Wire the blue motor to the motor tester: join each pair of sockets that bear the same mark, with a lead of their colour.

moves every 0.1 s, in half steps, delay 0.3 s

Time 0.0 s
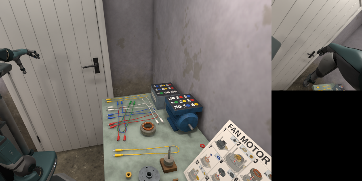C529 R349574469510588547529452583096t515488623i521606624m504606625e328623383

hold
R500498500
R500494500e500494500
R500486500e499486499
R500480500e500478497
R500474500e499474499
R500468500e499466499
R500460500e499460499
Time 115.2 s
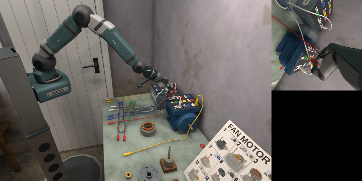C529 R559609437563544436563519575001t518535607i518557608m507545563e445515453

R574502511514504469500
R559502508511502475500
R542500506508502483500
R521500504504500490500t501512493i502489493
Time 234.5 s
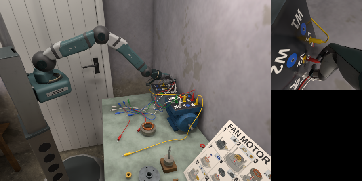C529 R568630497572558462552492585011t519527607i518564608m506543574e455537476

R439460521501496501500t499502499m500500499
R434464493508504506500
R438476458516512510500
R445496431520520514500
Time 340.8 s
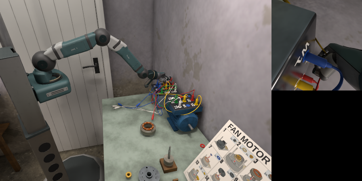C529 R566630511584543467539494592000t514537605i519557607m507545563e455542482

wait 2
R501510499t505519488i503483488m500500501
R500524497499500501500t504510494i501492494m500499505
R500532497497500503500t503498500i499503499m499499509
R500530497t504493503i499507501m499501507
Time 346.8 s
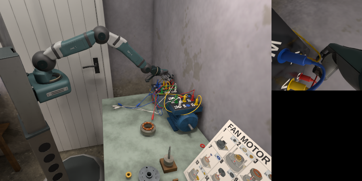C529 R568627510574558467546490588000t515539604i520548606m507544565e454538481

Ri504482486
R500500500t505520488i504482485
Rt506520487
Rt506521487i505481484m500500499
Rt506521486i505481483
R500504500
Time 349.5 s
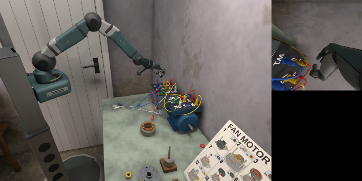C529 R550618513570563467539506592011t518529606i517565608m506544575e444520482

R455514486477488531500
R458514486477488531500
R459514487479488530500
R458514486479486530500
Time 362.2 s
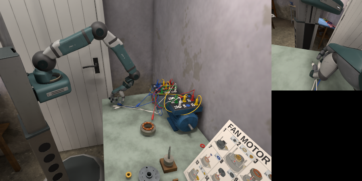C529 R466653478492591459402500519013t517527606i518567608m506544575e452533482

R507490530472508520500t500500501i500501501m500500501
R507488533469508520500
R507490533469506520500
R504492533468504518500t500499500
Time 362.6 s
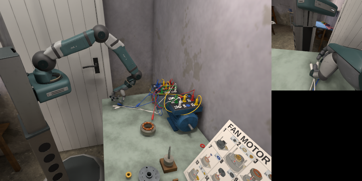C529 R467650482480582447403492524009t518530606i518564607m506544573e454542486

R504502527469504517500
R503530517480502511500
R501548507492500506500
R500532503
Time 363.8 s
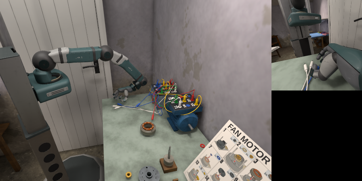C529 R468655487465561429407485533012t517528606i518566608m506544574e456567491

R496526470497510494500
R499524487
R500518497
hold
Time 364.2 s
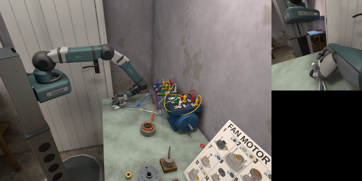C529 R466659477461561432410491543012t517528606i518566608m506544574e458565484

hold
R500504500500500500500
Ri499501500
R497502500
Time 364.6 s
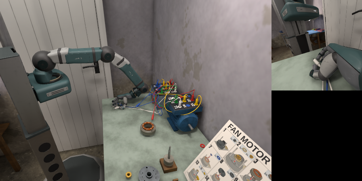C529 R466661477460561432411491544012t517528606i518566608m506544574e458567484

hold
Rm500499501
hold
Rt500505500i500495500
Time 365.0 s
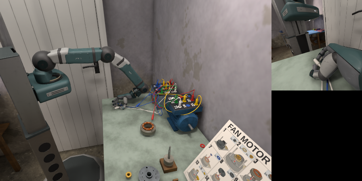C529 R466661476460562432411491544012t517528606i517566608m506544574e458567484

hold
Rm500501500
Ri500497500
Rt500501500
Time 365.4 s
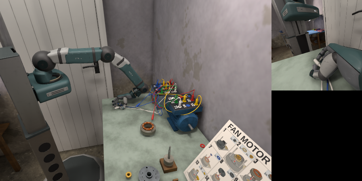C529 R466661476460561432411491544009t517530606i518565608m506543575e458567484

Rt500498500i500499500
Rt500499499i500498499m500500499
Rt501502498i501496498m500500497
Rt501504498i501494498
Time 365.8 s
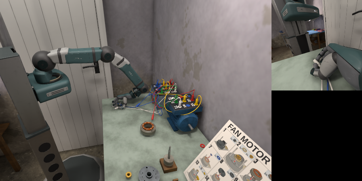C529 R466661476460561432411491544005t518533606i518562608m506544574e458567484

Rm500500497
Rt500503499m500500497
R500502503504498496500t499503500i500497500m500500497
R500502503511496491500m500500497
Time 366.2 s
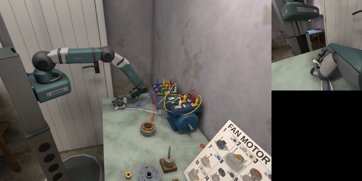C529 R466662476460561432411491544002t518534605i519558606m506544571e458567484

R499502501518492487500m500500497
R500502500524490484500t499502499i500499500m500500497
R500504500527488482500t499501499i500500501m500501498
R500504500527486482500m500501500
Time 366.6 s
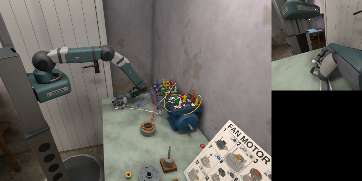C529 R466662477464567434409492542001t519534606i519557606m506544568e458561484

R499504501527484484500i499501501m500500502
R500506503524482487500t498500499m500499503
R499506501521484490500i500500501m500499504
R500504500516488493500
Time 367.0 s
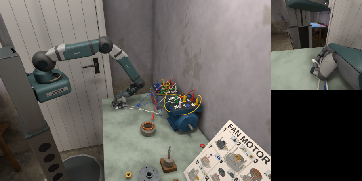C529 R467662477481583448405497530003t519534606i519558606m506544566e457549483

hold
Rt499501500
hold
R499502501501498499500
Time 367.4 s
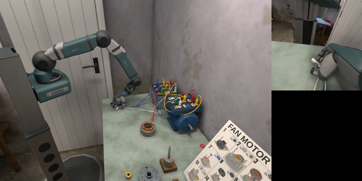C529 R467663477489589456403499522003t518533606i518559608m506543570e456543482

Rm500500501
hold
Ri500498499
Rt500505497i501494497
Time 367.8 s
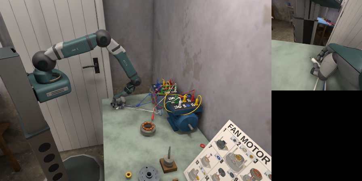C529 R467663477490590457402500522003t518533606i518559608m506543570e456543482

Rt501510495i502490495m500501498
Rm500500497
Rt501510496i502491496m500500497
R500504503t501511495i501490495m500500497
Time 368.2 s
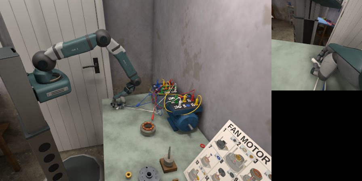C529 R467663477490590457402500522001t518534605i519558607m506543570e456543482

Rm500500497
Rt501512494i501490494m500500497
Ri502489494m500501497
hold
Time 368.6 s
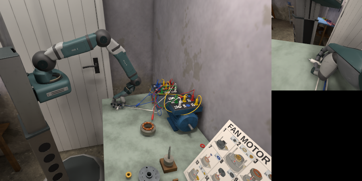C529 R467663477490590457402500522000t518535606i519557607m507544566e456543482

hold
hold
hold
hold
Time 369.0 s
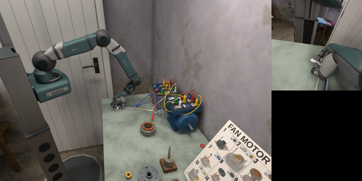C529 R467663477490590457402500522001t518535606i519557608m506545563e456543482

hold
hold
hold
hold
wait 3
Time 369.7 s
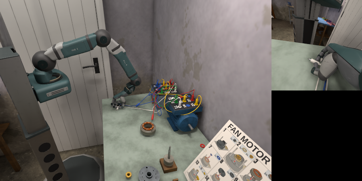C529 R467663477490590457402500522001t518535606i519557608m506545563e456543482

hold
hold
hold
hold
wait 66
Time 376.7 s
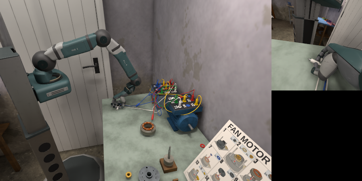C529 R467663477490590457402500522001t518535606i519557608m506545563e456543482

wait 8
R500484503500502497500t503514492i503488492
R503464503499504493500t503516491i503486491
R508454503497508483500t502516492
R514458503497514472500t502512494i502490494m500501499
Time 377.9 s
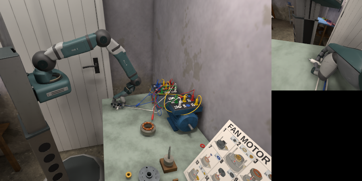C529 R467663477490590457402500522001t518535606i519557608m506545563e455542482

R518468501496518467500t501508496i501493496
R520474500497520469500
R523478500499520467500
R525478503499520467500
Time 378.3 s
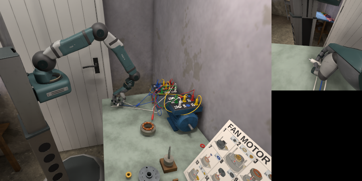C529 R470654478501590456406515529001t518535606i518557608m506545563e451529481

R528476503500522469500
R533476501503522469500
R534476500503522469500
R537476500504524470500
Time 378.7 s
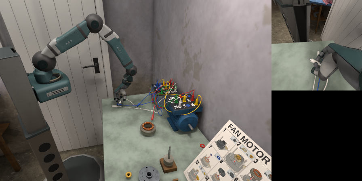C529 R475649478515587453417537543001t518535606i518557608m506546562e446520478

R540474503504524470500
R541474504506524472500
R542472503507524470500
R547472501507524470500
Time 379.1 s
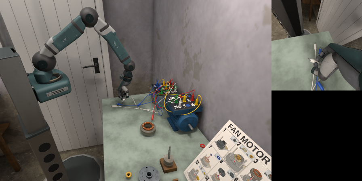C529 R485643478527583451439554558001t518535606i518557608m506546562e441513476

R547472501508524472500
R548472503508524472500
R550472504511522472500
R551472503511522472500
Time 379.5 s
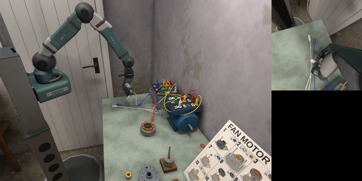C529 R493638479534579449460561568001t518535606i518557608m506546562e438508473

R554470503513524473500
R557470503513524473500
R557470503514522472500
R557470503514522472500
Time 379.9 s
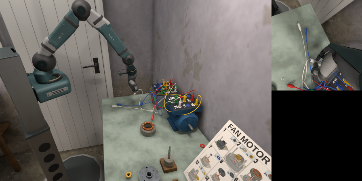C529 R505632479541575449486561578001t518535606i518557608m506546562e436506471

R559468503515522473500t502509496i502492495
R561468504515520473500t502508497
R562468503517520472500
R565468503520520472500t501509496i501491495
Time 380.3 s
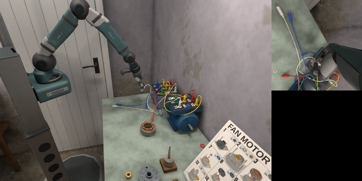C529 R519624480548572449514551585001t518535606i518557608m506546562e435505470

R565468503520520472500t501511495i501490494
R565468503520518474500t502512494i502488493
R565468503520516474500t502514492i503487491
R568470503521516473500t502513493i503488492
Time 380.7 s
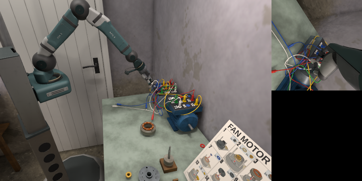C529 R533617480554568451536534587001t518535606i518557608m506546562e437506469

R569482504523516472500t502514492i502487491
R569502504523514472500t502515492i503486491
R559534503520512477500t502517490i503484489
R547558501516508482500
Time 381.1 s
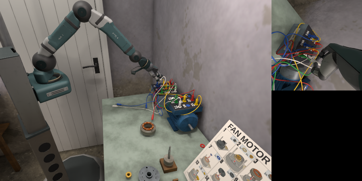C529 R546611481560565453550515585000t518536606i518557608m506546562e441510468

R533556501510506487500i503484489
R520542503506502492500
R508522503503502494500t502515491i502485490
R501508501t501511494i502489494
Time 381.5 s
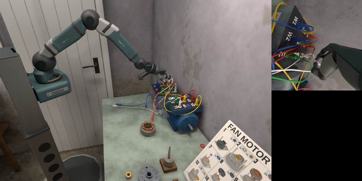C529 R558619481566562457558496581000t518536606i520557608m506546562e449522469

R500502500500500500500t500507496i501492496
hold
hold
hold
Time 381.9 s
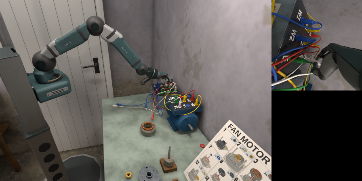C529 R560623482567561457558492581000t518536606i519557608m506546562e451525469

hold
R499500501496496496500
R497500503490494493500
R494500503483490489500
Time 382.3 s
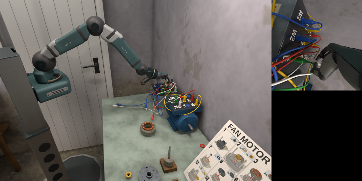C529 R560623482568560457558492581001t518536606i518557608m506546562e451525469

R494500503477488486500
R494502503476488485500
R496502504477488483500
R496500504480490486500
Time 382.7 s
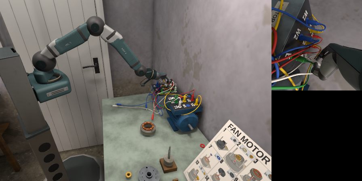C529 R559622482576548455551499586001t518536606i518557608m506546562e451526470

R494500503484494490500
Rt501510495i502490494
Rt501512494i502489493
Rt502513493i503487492
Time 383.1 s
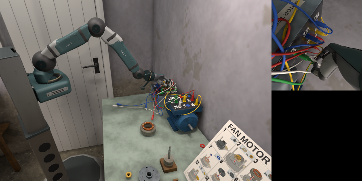C529 R559622483582535455546505588001t518536606i518557608m506546562e452527471

Rt501515492i503486491
Rt502516491i504484490
R500502500499500499500t502517490i504484489
hold
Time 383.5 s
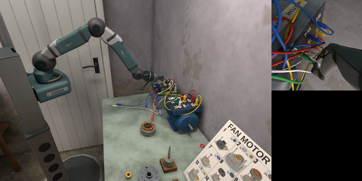C529 R559622483582535455546505588000t518536606i518557608m506546562e452527471

hold
hold
hold
hold
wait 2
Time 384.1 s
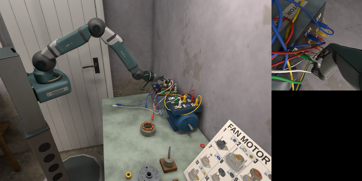C529 R559622483582535455546505588000t518536606i518557608m506546562e452527471

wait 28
R501502501501500507500
R503504503504502513500
R503506503507504518500
R506510503507506524500
R506518500506504517500
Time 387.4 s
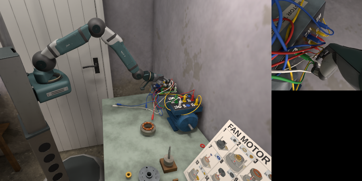C529 R559622483581538455547506588000t518536606i518557608m506546562e452527471

R503524497503502508500
R501522493500502503500
R500518492
R499518496
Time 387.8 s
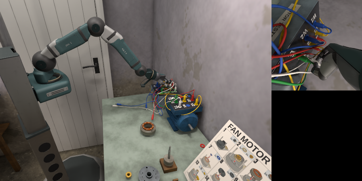C529 R559626483574550455549508587000t518536606i518557608m506546562e452527471

R499516499
hold
R496510499
hold
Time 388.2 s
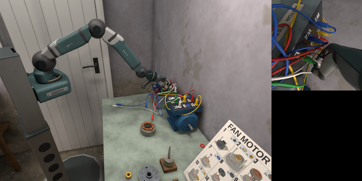C529 R560628482572552454550507587000t518536606i518557608m506546562e453529471

hold
hold
hold
hold
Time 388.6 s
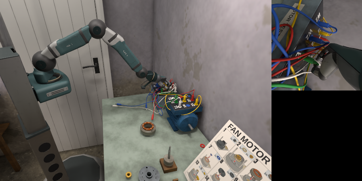C529 R560628482572552454550507586000t517536606i518557608m506546562e453529470

R497510500
hold
R496510501
hold
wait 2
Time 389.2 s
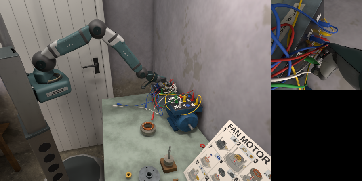C529 R560629482572552454550507586000t517536606i518557608m506546562e453529470

hold
R497504500t502516491i503484490
R497498500
R497492500
R496490501
hold
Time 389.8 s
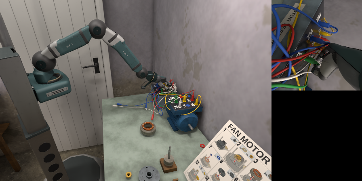C529 R560628482572552454550507586000t517536606i519557608m506546562e453529470

hold
hold
hold
hold
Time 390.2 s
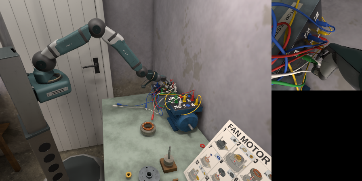C529 R560627482572551454550508586000t517536606i519557609m506546562e452528470

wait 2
R494500503497496492500
R493500504494494486500
R490500504491494477500
R487498504490492470500
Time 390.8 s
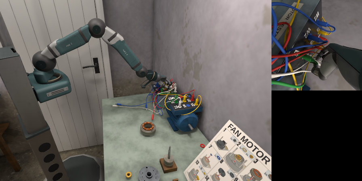C529 R560627482573551454549508587000t517536606i519557609m506546562e452528470

R486498506487492468500
R484500507486492466500
R487500507487494465500
R487502507487496468500
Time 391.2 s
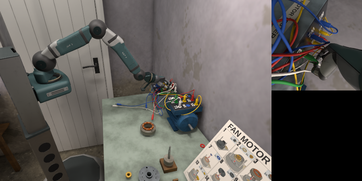C529 R560625481582535454547504588000t517536606i519557609m506546562e454531471

R489504506487496473500
R492506506490498479500
R492506506491498486500
hold
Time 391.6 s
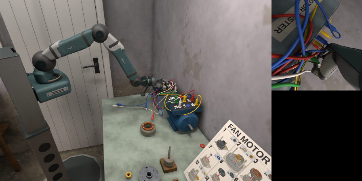C529 R558623482588513455545500589000t517536606i519557609m506546562e456536472

hold
hold
hold
R493510510
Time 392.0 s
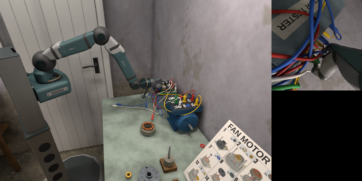C529 R558622482589506455545499589000t517536606i519557609m506546562e457538471

hold
hold
hold
hold
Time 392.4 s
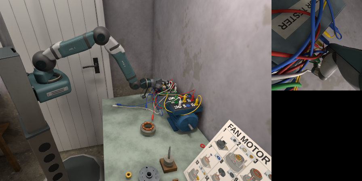C529 R558622481589506454546499589000t517536606i519557609m506546562e457538471

R493510518494496497500
hold
hold
hold
hold
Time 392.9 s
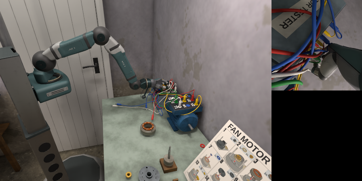C529 R558622480589506455546499589000t517536606i519557609m506546562e457538471

hold
hold
hold
R494510511
